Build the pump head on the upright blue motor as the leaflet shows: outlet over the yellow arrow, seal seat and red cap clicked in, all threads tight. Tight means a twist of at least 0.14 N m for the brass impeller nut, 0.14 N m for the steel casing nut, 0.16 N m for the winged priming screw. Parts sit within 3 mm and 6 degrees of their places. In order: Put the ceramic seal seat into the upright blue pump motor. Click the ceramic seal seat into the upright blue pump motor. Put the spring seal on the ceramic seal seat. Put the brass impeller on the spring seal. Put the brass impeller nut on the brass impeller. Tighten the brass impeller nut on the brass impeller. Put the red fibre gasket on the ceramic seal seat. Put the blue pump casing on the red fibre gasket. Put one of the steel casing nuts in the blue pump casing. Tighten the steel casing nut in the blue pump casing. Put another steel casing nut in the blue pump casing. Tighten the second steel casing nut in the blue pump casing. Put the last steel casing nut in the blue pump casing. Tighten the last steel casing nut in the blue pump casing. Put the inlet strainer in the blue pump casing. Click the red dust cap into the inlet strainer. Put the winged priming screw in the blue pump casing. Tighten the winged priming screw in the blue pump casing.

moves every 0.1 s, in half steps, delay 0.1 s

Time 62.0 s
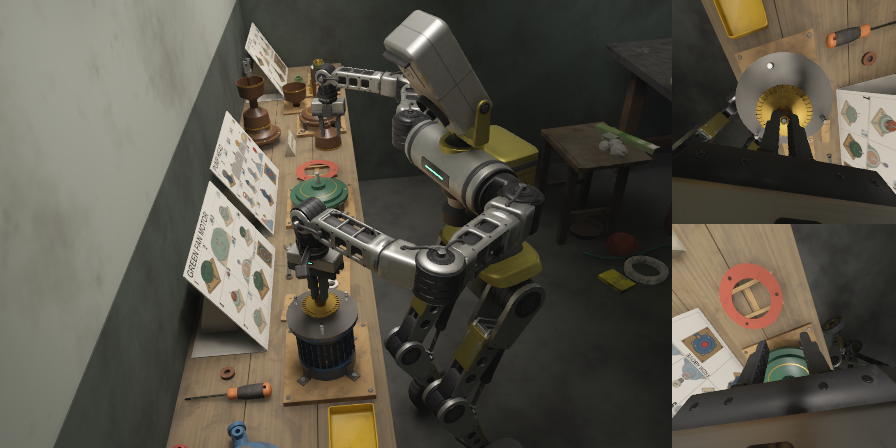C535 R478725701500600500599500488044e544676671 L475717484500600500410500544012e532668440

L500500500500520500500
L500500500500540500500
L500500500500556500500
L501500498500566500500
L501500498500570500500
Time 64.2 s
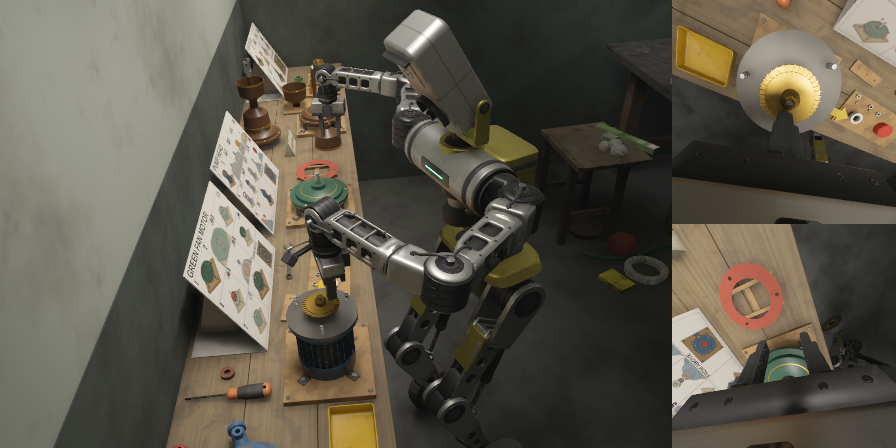C535 R478725701500600500599500488044e544676671 L482717485500600500476500597000e536670437

L482500482
L486500483
L488500486
L473500486
L457500489
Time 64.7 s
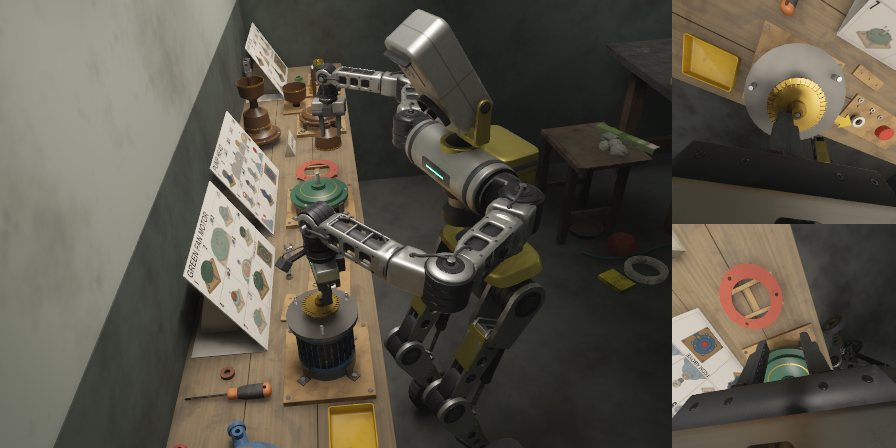C535 R478725701499600500599501488044e544676671 L479717480501600500476500597000e536670437

L465500498
L478498510
L486498527
L490498541e477492522
L499498539e485494514
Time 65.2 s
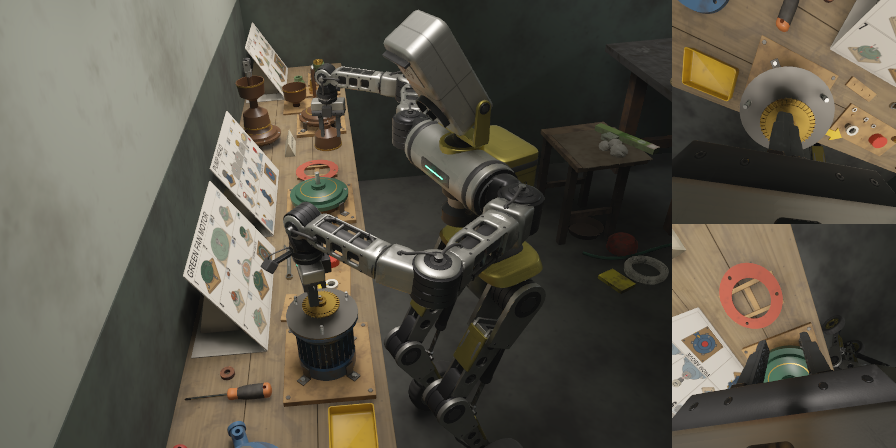C535 R478725701500600500599500488044e544676671 L471718482500600499475501597000e531670441

L510500524e497496503
L528500517
L542500513
L541498502
L524498490
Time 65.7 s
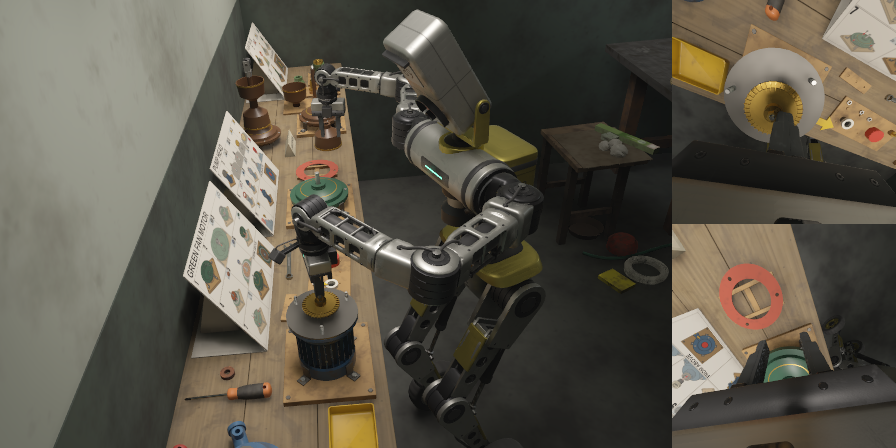C535 R478725701500600500599500488044e544676671 L476718488499600500476499597000e531669441

L515498471
L511498457
L503498461
L491498474
L474500484
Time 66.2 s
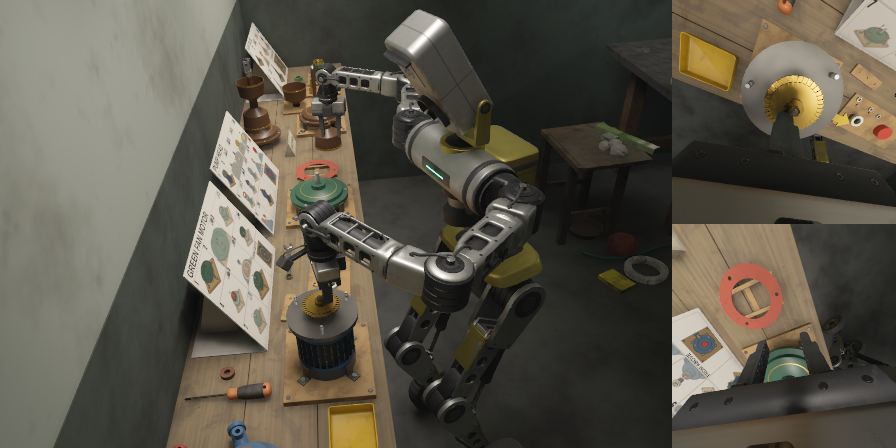C535 R478725701499600500599501488044e544676671 L479717482500600500476500597000e536669437

L460500488
L465500498
L479498508
L486498527
L490498541
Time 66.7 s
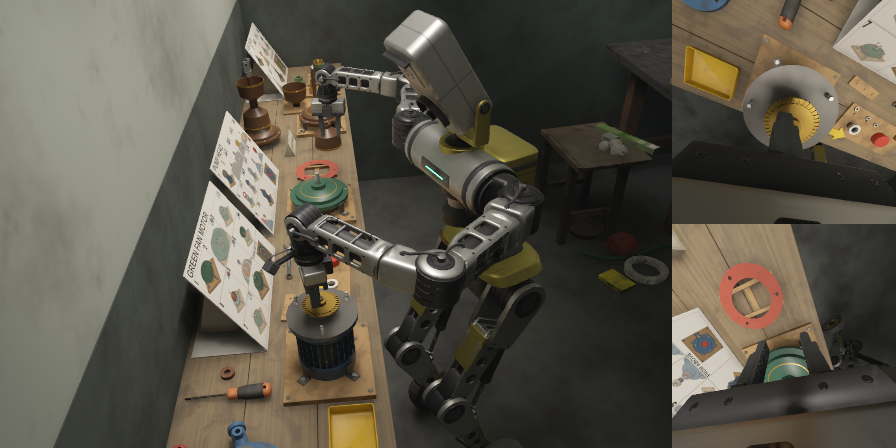C535 R478725701500600500599500488044e544676671 L472718480500600499475501597000e532670440

L497498539
L509498526
L528498517
L542498513
L539498501
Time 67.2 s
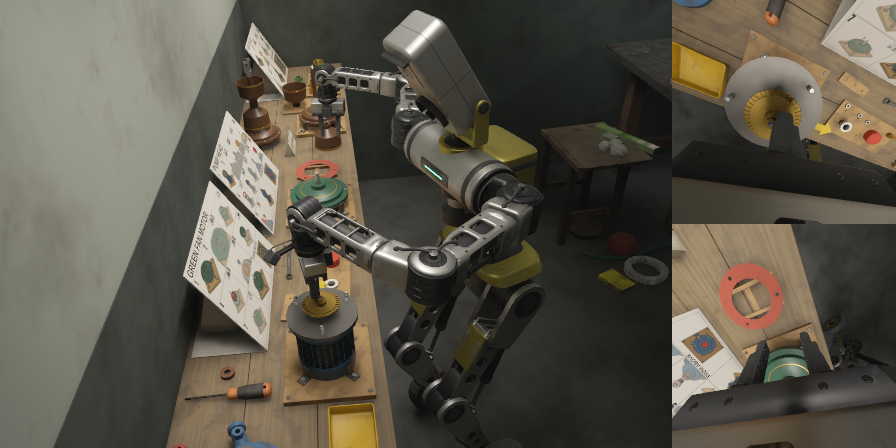C535 R478725701500600500599500488044e544676671 L474718487499600500476500597000e530670442

L523498494501496498500
L518492497499476496500e508488494
L517482499499450496500e502480501
L507472490499420498500
L491472483498398499521
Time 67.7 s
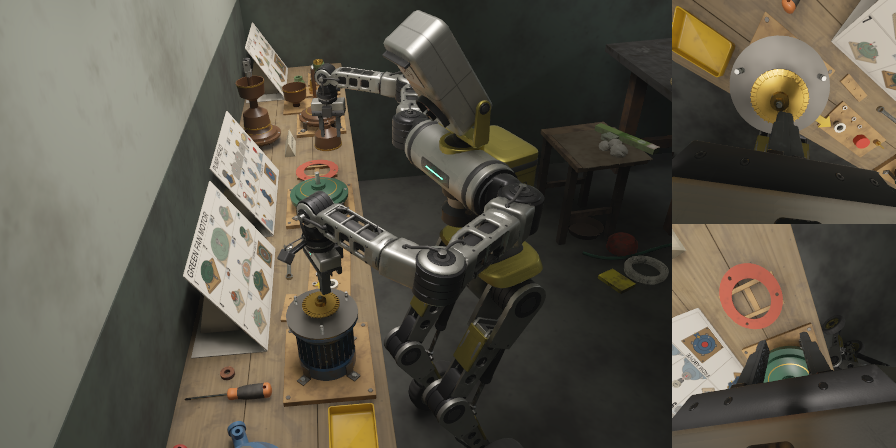C535 R478725701499600500599501488044e544676671 L479715487500600501453499588000e532668440

L483480480499388498500
L485488481501394498500
L491494489500434500500
L495498494499476502500
hold
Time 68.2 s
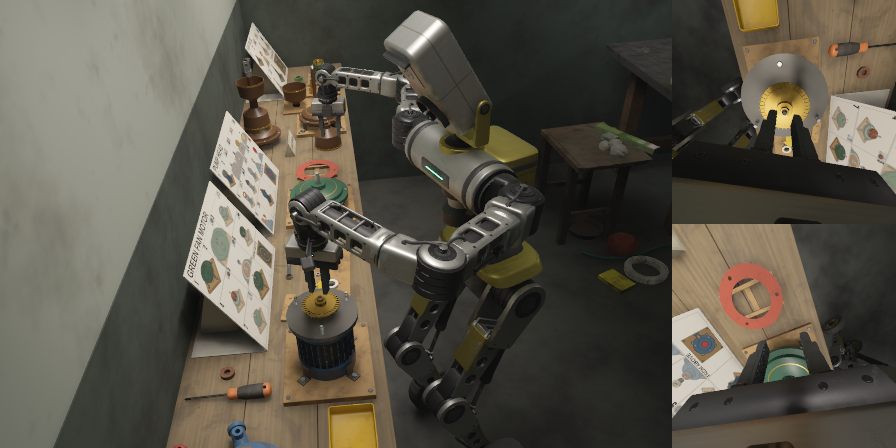C535 R478725701500600500599500488044e544676671 L475711483500600500404500528021e532665440

L500500500500500500500
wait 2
L500512500500496500500e500498500
L500526500500490500500
L500528500
L500524500
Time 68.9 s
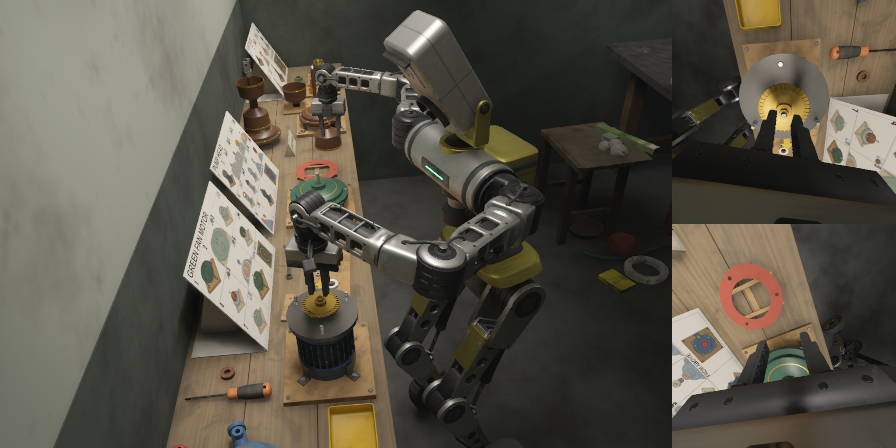C535 R478725701500600500599500488044e544676671 L475713483500600500403500524021e533666440

L500516500
L502510501
L500504500
L500502500
L500500500500500500479
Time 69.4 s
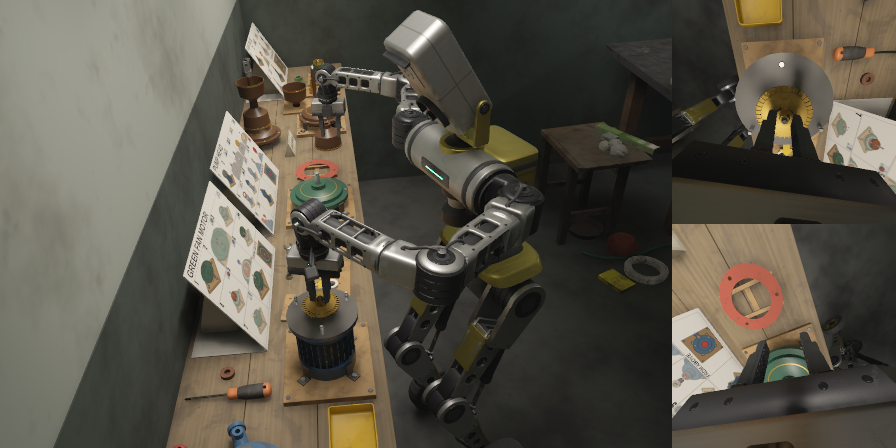C535 R478725701500600500599500488044e544676671 L475717483500600500403500523021e533668440

L500500500
hold
hold
hold
hold
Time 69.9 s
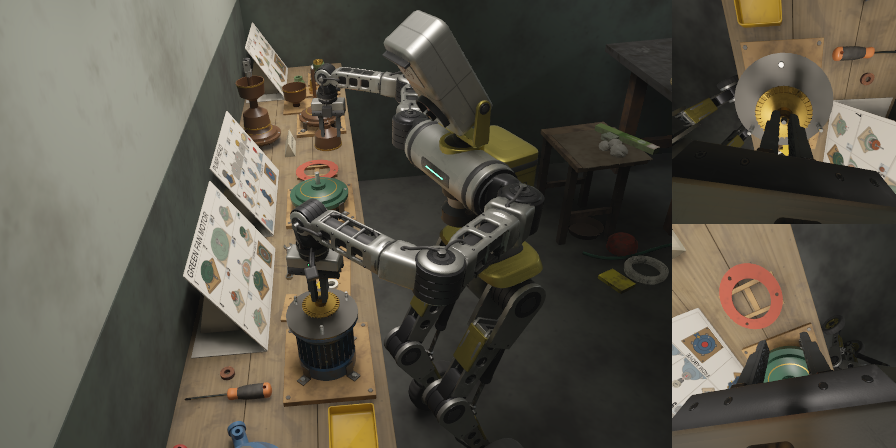C535 R478725701500600500599500488044e544676671 L475717483500600500403500523013e533668440

L500500500500536500500
L500500500500576500500
L500500500500592500500
L500500500500592500500e500500500
L500500500500594500500
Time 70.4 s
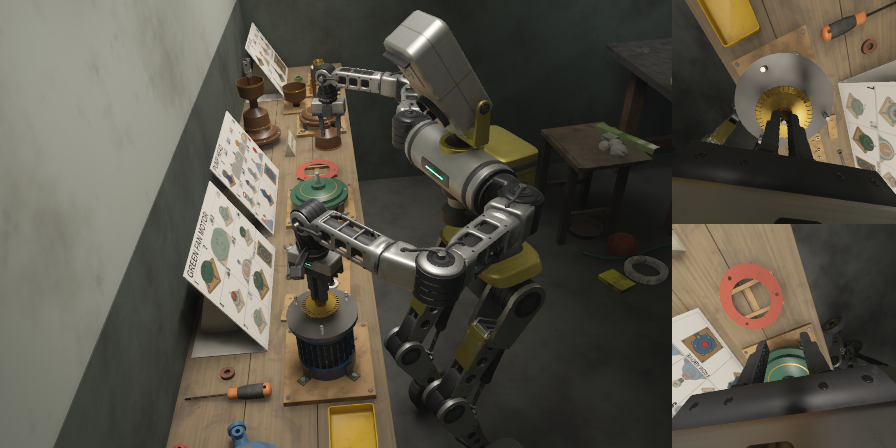C535 R478725701500600500599500488044e544676671 L475717483500600500421500562012e532669440

L500500500500590500500
L500500500500472500500
hold
hold
hold
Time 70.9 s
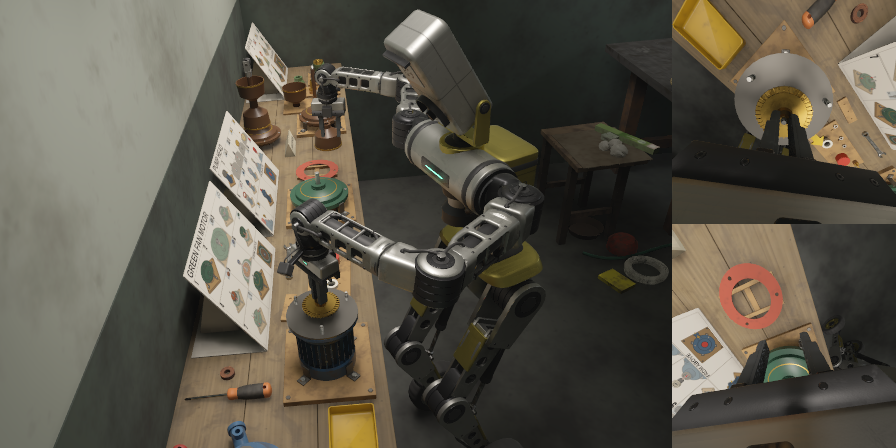C535 R478725701500600500599500488044e544676671 L475717483500600500437500577013e532669440

hold
L500500500500520500500
L500500500500538500500
L500500500500546500500e502496499
L500500500500544500500
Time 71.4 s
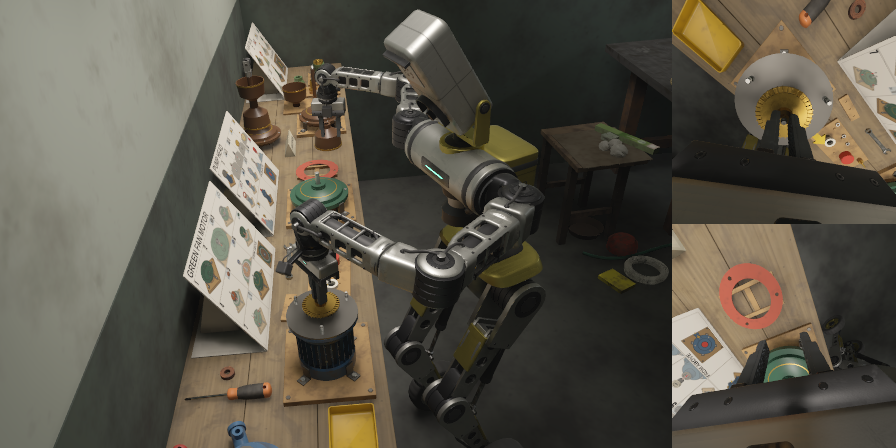C535 R478725701500600500599500488044e544676671 L475717483500600500446500584013e532669440

L500500500500528500500
L500500500500512500500
hold
hold
L500500500500500500510
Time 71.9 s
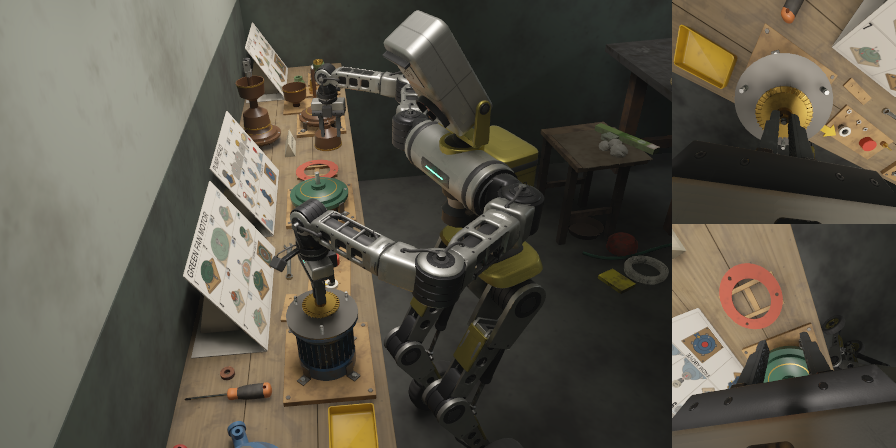C535 R478725701499600500599500488044e544676671 L475717483500600500465500594014e532669440

L500500500500500500507
hold
hold
hold
hold
R500516515 L500482500
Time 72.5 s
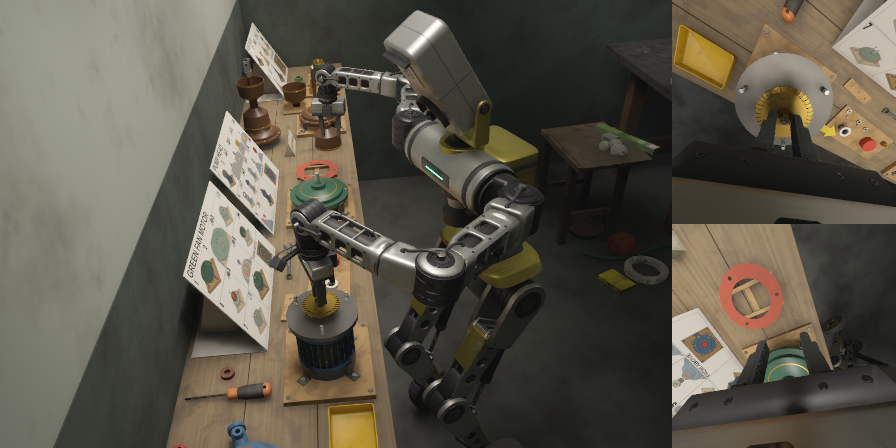C535 R478725701500600500599500488044e544676671 L475717483500600500465500594021e532669440

R497538530 L506464495500500500540
R496564541 L525460478500498500540
R496584543500502500500 L549468456500494500540
R498586535 L569474437500490500519
R498580529e473526498 L581478426500490500500e592492444
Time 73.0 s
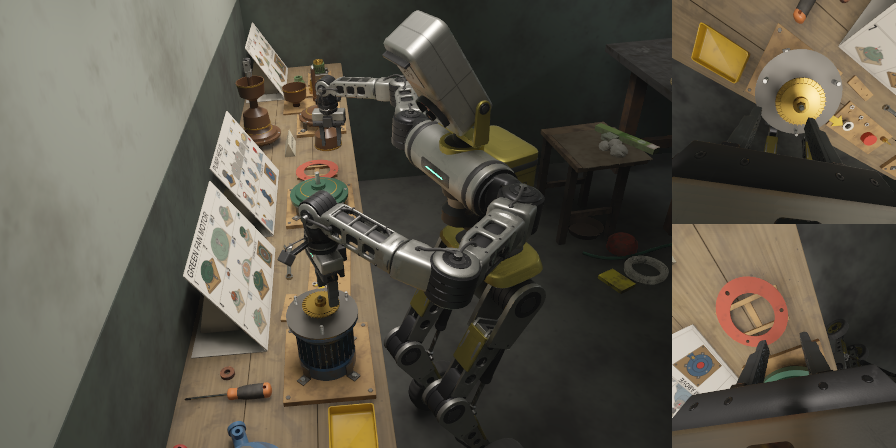C535 R477740710500600499599500487044e539678671 L482709477500600500462500593061e538666436

R501568519 L588480422500490500500
R498552512 L589482420501488498500
R500528506 L589484418501488498500
L589484418499490498500
L589484420499490498500
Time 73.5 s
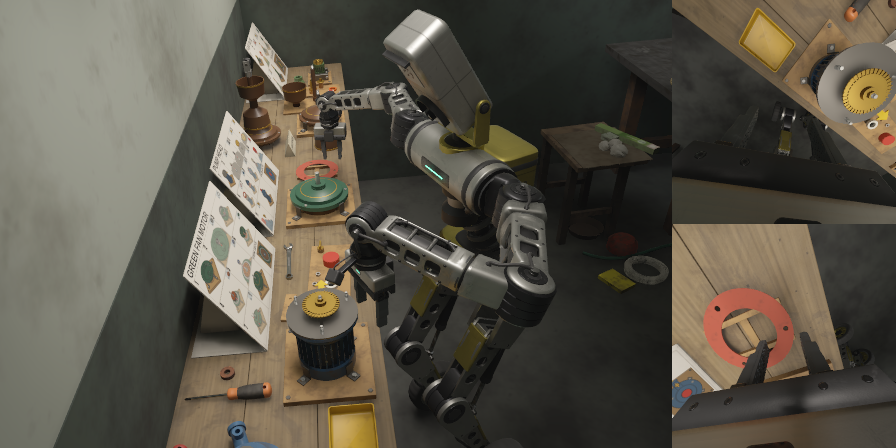C535 R477754714500600499599500487044e533683671 L505704456499600500453500588070e565666423

L589484420501488498500
L589486420500488500500
L589486420498490499500
L589486420499490498500
L586486421501490498500
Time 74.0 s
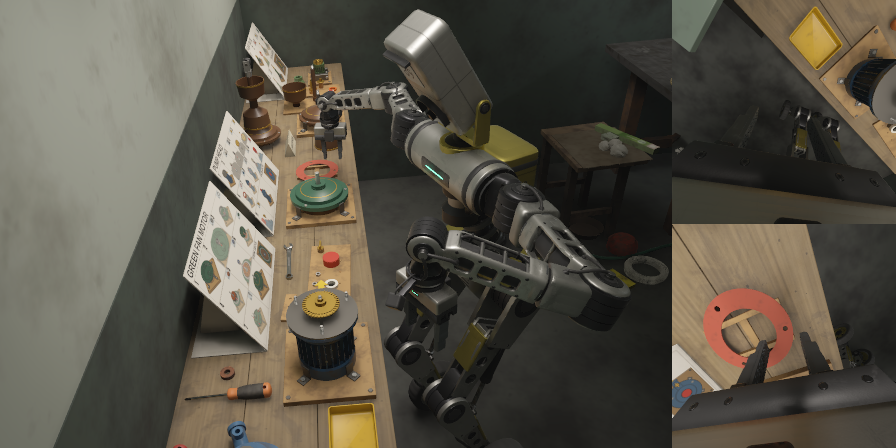C535 R477754714500600499599500487044e533683671 L529700434499600500444500583070e594670422

L578488427500490500500
L569490437498490499500
L555492450499492498500
L543494463
L523498480500498500500
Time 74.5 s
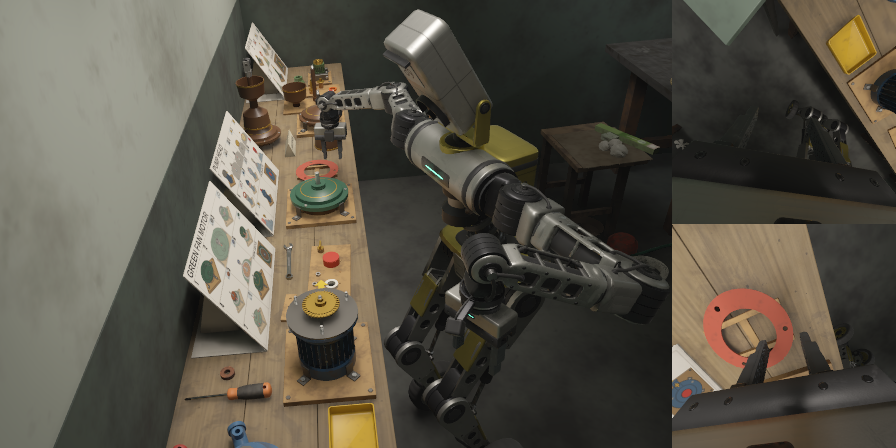C535 R477754714500600499599500487044e533683671 L547697418500600500438500578070e612673427

hold
hold
hold
L500500500
R500504500
R499520498
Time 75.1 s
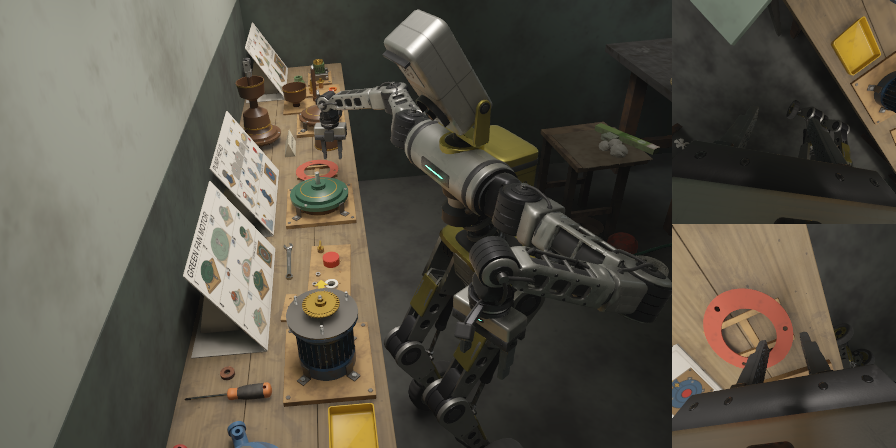C535 R477754714500600500599500487044e533683671 L549697416500600500437500578070e614673428

R499538498
R498546499500502500500
R499544502
R498538499
R500530500
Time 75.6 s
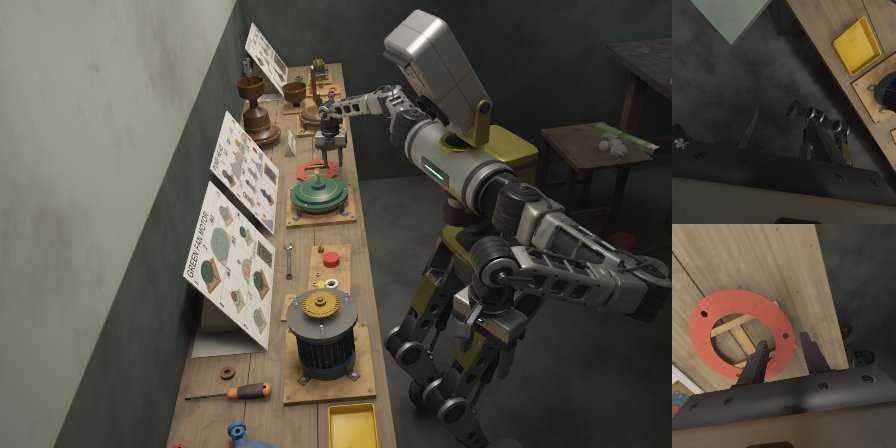C535 R477763713500600499599500486044e530685671 L549697416500600500437500578070e614673428

R500518500
R500510500
hold
hold
hold
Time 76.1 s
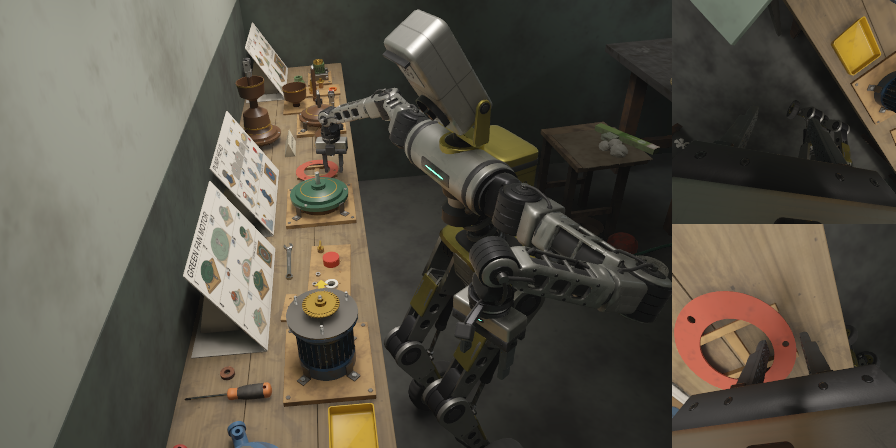C535 R477768713500600499599500486044e529687670 L549697416500600500437500578070e614673428

R500500500500500500460
R500500500500500500460
R500500500500500500461
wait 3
R500486500e508500500
R501466502e514494502
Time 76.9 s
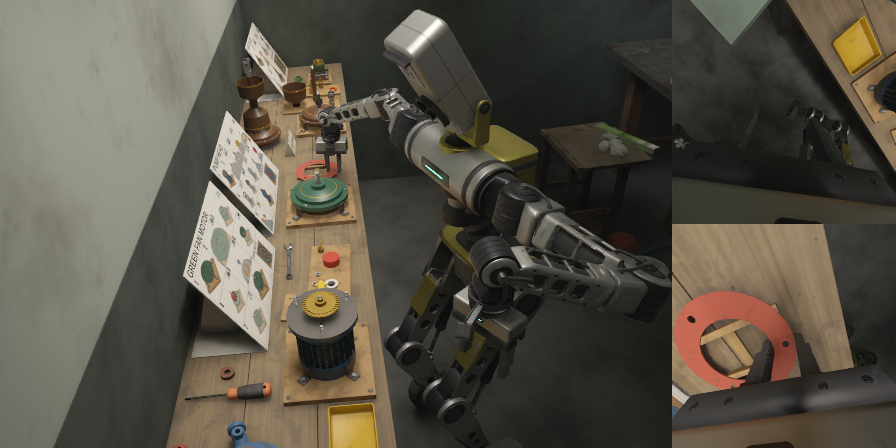C535 R477768713500600499599500486029e529687670 L549697416500600500437500578070e614673428

R504442516501496498500e512482502
R507420525501494498500e507474504
R509398513501492498500e517468507
R513386491499490496500e532464505
R512388460499488496500e547464504
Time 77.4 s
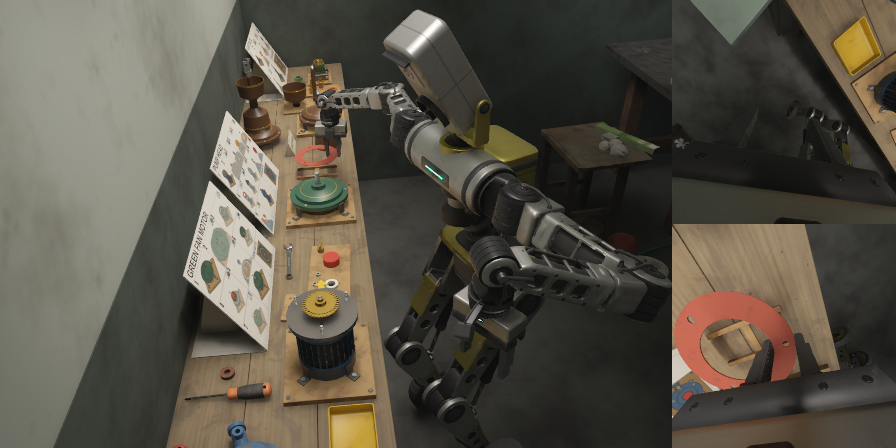C535 R478750716501600500599499490029e532682671 L549697416500600500437500578070e614673428

R510396432499490496500e554472500
R509410409499490496500e555478498
R508426396499490498500e542484498
R509438388499490496500e537480494 Le502500499
R506444383497490495500e529462494
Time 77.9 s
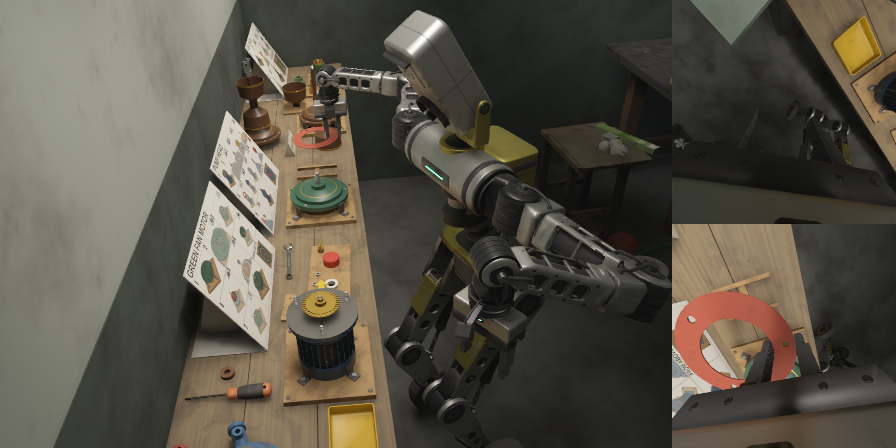C535 R481724698504600501600496500029e546675671 L549697416500600500437500578070e614673428

R507454379497490495500e521450494
R506458375497490495500e512460495
R505464372497490497500e504458495
R505468372497490497500e490466497
R505470370499490496500e478464498
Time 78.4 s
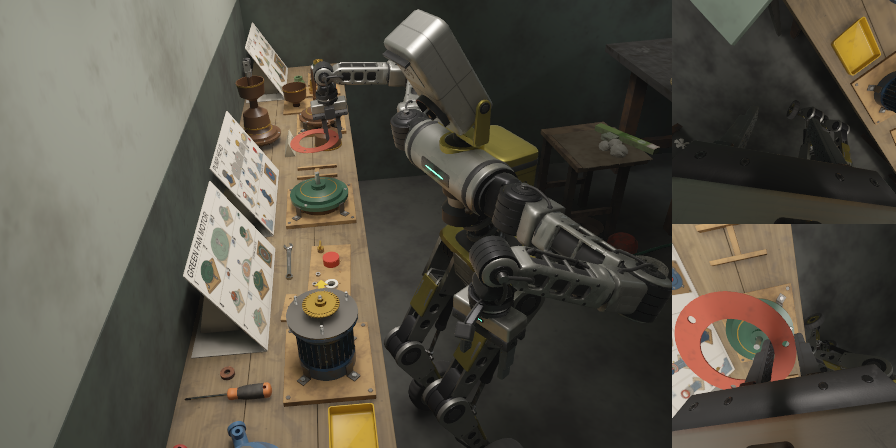C535 R482711666507600501599493509029e550664670 L549697416500600500437500578070e614673428

R505474370499490496500e462476501
R505478370497490495500
R504478370497490497500e422516508
R504482370499490496500e398528507
R504484370499490496500
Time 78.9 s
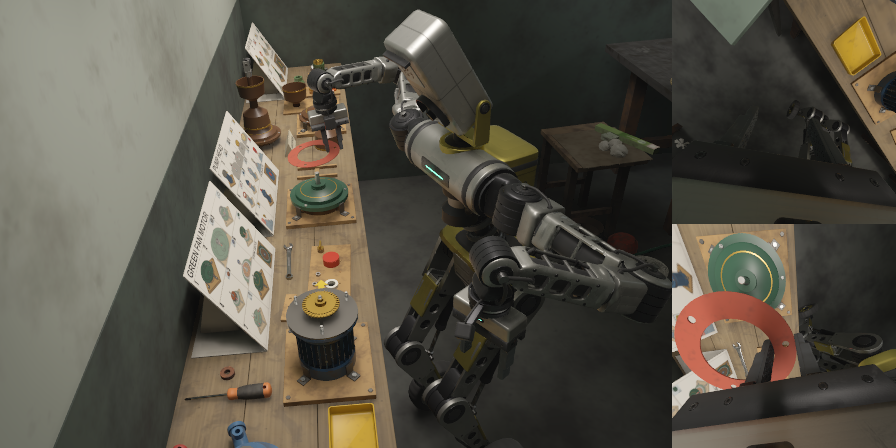C535 R483704632510600502598490518029e538660670 L549697416500600500437500578070e614673428

R504486374499490496500
R505486380499490496500
R504490390497492497500
R504492403499494498500e373540429 Le500502500
R505492407501494498500e394512422 Le500504500
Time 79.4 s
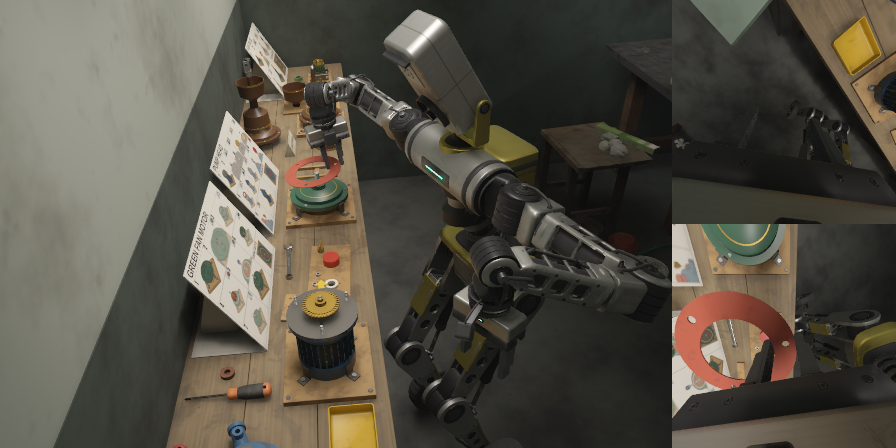C535 R484701600512599503595487527029e500673662 L549697416500600500437500578070e614673428

R502490396501492498500e397492406 Le500504500
R503492380499490496500e404474394 Le500504500
R503492371499490496500e420450390
R505492372499490498500e439438384
R505494372499490498500e455436386
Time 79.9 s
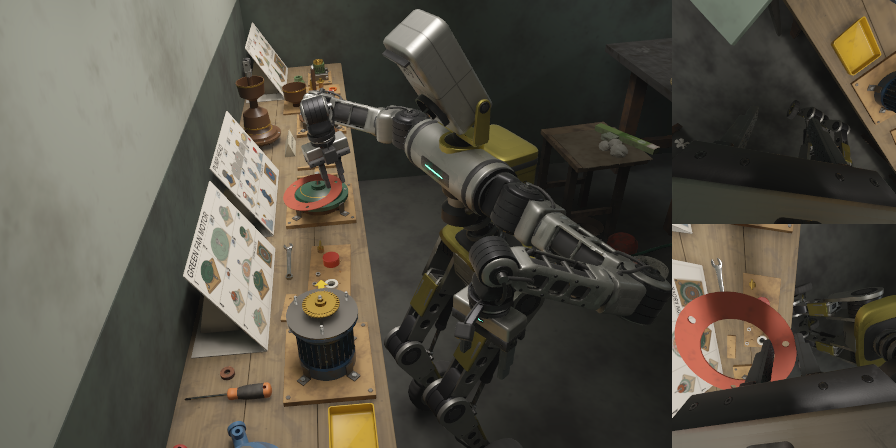C535 R485698571515599505593484534029e473669636 L549697416500600500437500578070e613674428

R503496371499490498500e465448379
R501498371499492498500e475466374
R504500370499490498500e484482372
R504502370499490498500
R504504370499490498500
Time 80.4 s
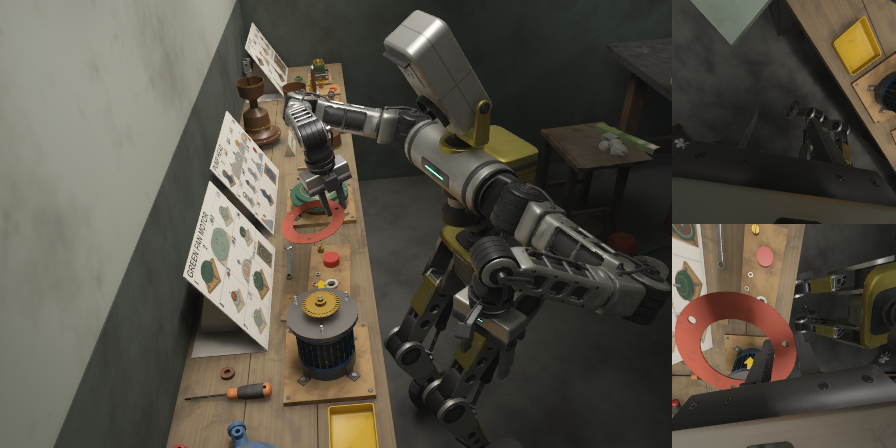C535 R486697537517598508589481542029e464657602 L549697416500600500437500578070e613674428

R503508371499490498500
R504510374499490498500
R506512383499492498500
R504516395499492498500
R506524423499492498500
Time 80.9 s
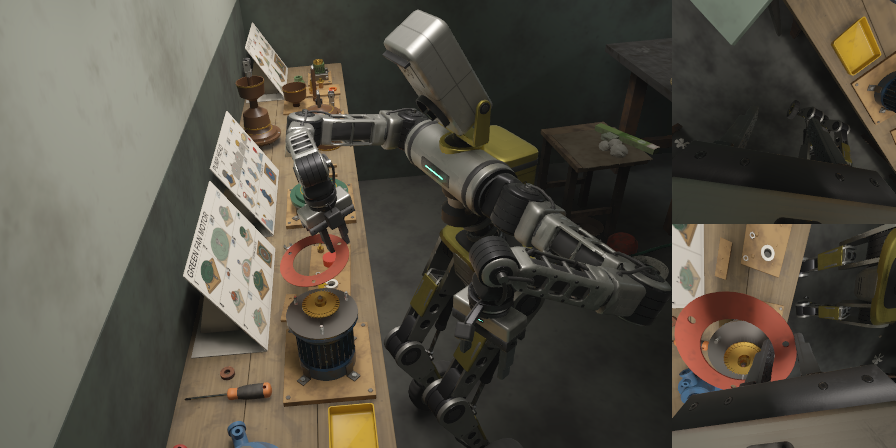C535 R487699504518598511585479549029e470657568 L549697416500600500437500578070e613674428

R507528450
R503520476
R500508492498498499500
hold
hold
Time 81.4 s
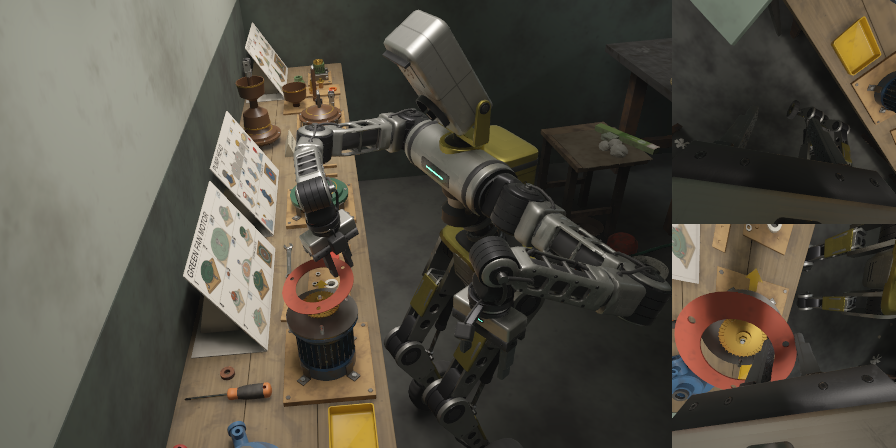C535 R489704492518598512583478552029e475660557 L549697416500600500437500578070e613674428

hold
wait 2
R499512502
R499526502502500499500
R499538502
R502540501
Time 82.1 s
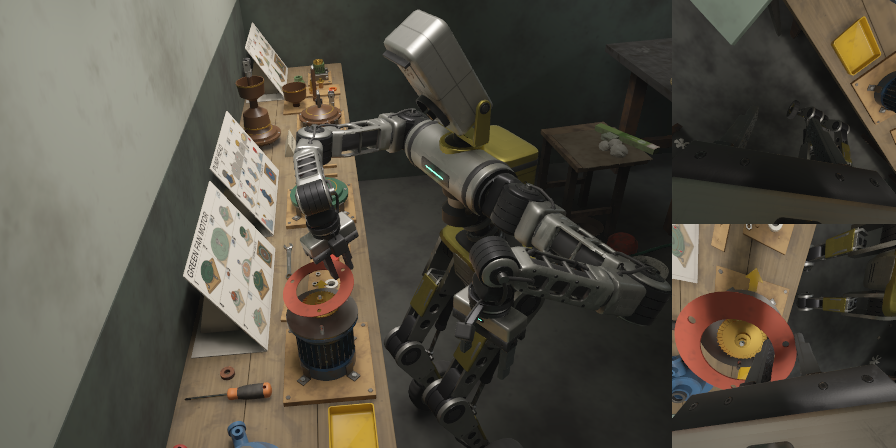C535 R489707492519597512582477552029e475661557 L549697416500600500437500578070e613674428

R502534501
R500524500
R498516499
R498512499
hold
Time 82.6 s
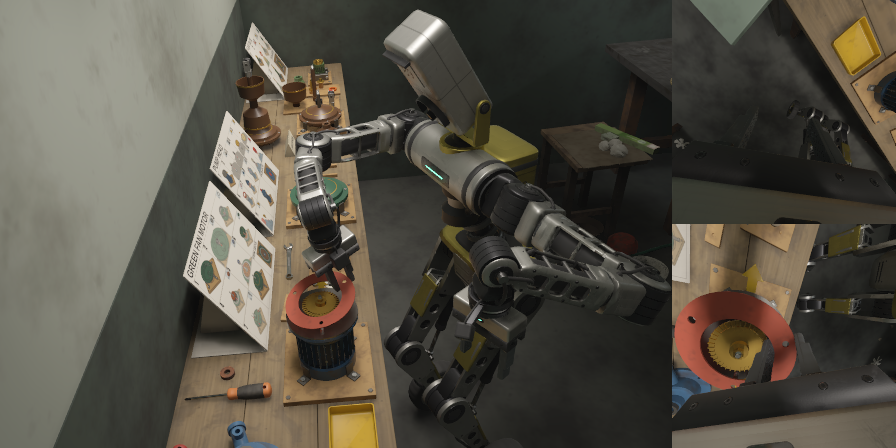C535 R489715492519597513582477552029e474665557 L549697416500600500437500578070e613674428

R500502500
R500502500
R500506500
R500508500
R500508500
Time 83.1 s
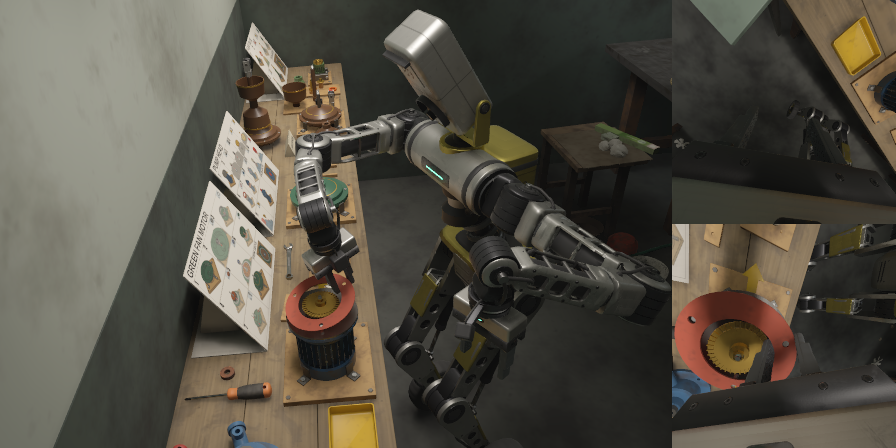C535 R489716492519597513582477552029e474666557 L549697416500600500437500578070e613674428

R500508500
R500508500
hold
hold
hold
